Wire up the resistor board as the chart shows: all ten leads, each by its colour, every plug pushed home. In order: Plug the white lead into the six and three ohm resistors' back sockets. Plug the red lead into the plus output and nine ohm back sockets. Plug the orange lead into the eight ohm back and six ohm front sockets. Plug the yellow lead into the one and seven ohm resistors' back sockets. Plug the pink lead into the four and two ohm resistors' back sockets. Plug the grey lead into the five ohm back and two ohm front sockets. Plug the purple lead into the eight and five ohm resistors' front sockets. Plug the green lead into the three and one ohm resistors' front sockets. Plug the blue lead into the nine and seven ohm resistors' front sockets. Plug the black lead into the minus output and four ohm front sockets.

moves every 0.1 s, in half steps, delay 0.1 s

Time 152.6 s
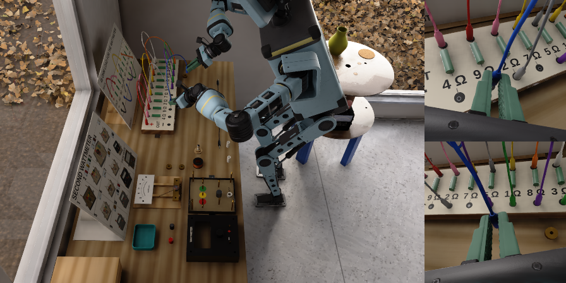C547 R479821670424563484480500598010e519771754 L463833622434564540552500585010e536779534

L500500500
hold
hold
L500500500
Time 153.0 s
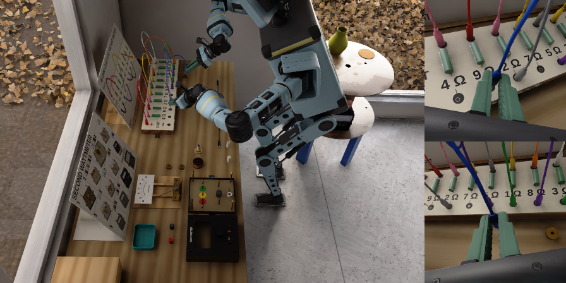C547 R479821669424563484480500598010e519771754 L462833623434563540552500586010e536780534

hold
hold
hold
hold
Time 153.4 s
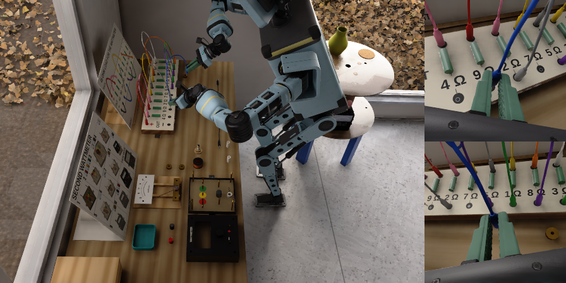C547 R479821669424563484480500598010e519771754 L462833623434563540552500586010e535780534

L499508499
L499516499
L500520500
L500520500
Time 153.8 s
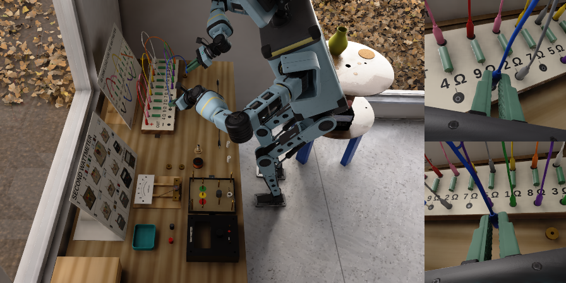C547 R479821669424563484480500598010e519771754 L462835622434563540552500586010e536781535

L500520500e499506504
L499522499
L499526499
L499528499
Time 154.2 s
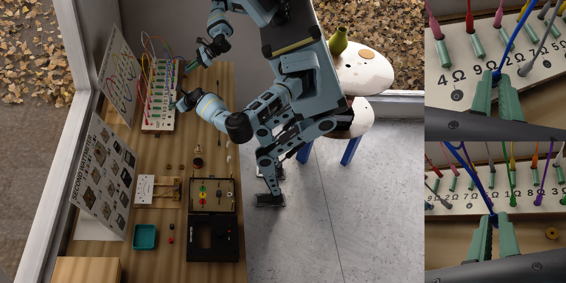C547 R480821669424563484480500598010e519771754 L462839623434563540552500586010e536783535

L499532499
L499538499
L499532499
hold
